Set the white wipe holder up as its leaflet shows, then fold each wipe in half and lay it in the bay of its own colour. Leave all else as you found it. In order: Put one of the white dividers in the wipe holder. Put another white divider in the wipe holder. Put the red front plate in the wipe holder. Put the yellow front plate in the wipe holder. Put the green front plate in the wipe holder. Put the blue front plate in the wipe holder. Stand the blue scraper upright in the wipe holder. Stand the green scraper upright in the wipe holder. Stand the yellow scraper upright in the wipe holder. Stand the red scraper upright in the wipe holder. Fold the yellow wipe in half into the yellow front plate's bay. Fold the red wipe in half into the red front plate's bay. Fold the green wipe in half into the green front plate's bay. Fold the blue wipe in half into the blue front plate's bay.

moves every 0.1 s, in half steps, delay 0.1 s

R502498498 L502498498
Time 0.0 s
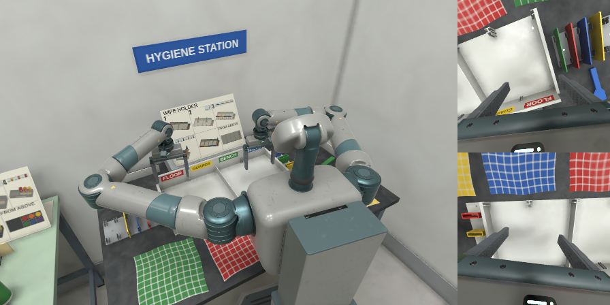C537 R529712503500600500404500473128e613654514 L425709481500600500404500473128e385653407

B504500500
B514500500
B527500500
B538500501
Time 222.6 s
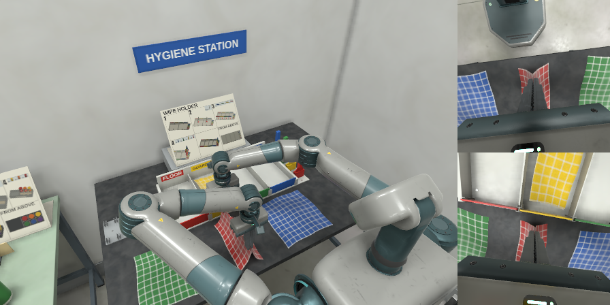C537 R486723444500600500588500547002e571649447 L509723398500600500411500454002e435636365

R504428498 L504428498
R504424498 L504424498
R502424498 L504424498
R502426498 L502428498
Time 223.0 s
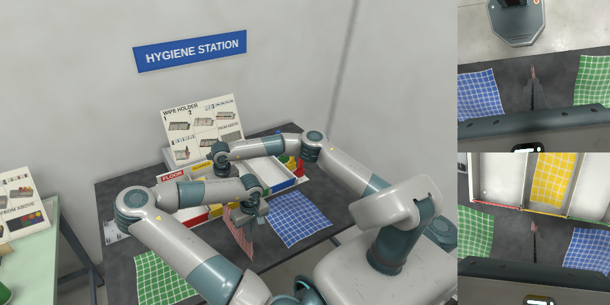C537 R486712444500600500588500547002e571643447 L510712398500600500411500454002e435628362

R502434498 L502436498
R504452500 L502452500
R504470500 L504470500
R502486500 L504484500
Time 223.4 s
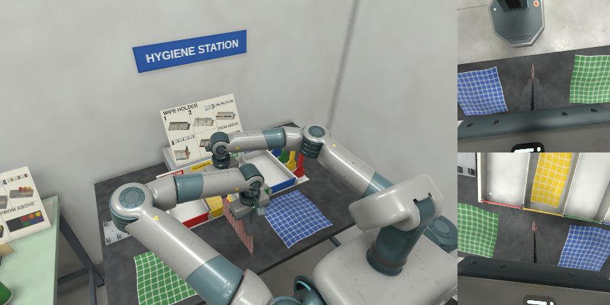C537 R486702444500600500588500547002e571637446 L509702398500600500411500453002e435623359

hold
R502496498
hold
hold
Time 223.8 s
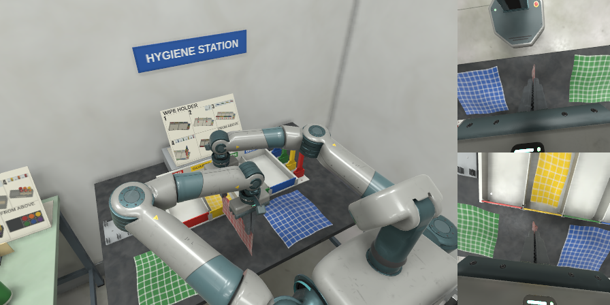C537 R486701444500600500588500547002e571636445 L510701398500600500411500453002e436622359

hold
hold
hold
hold
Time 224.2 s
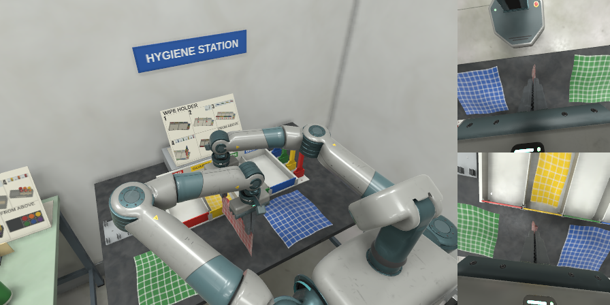C537 R486701444500600500588500547002e571636445 L510701398500600500411500453002e436622359

B501501500
B506505500
B514511500
B522517500
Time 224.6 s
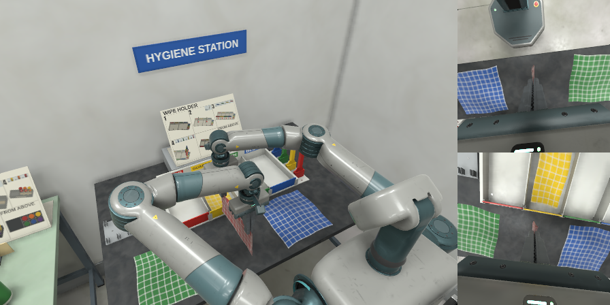C537 R485701444499600500588500547002e570636446 L508701398500600500411500454002e434622360

B530523500
B536528500
B542533500
B546536500
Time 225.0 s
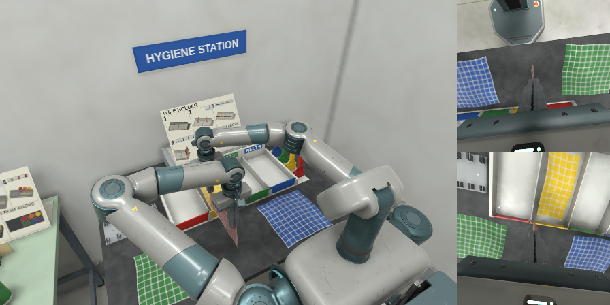C537 R469701452500600500588500547002e557637452 L493701407500600500411500453002e421622366

B550539500
B553541500
B554542500
B554542500
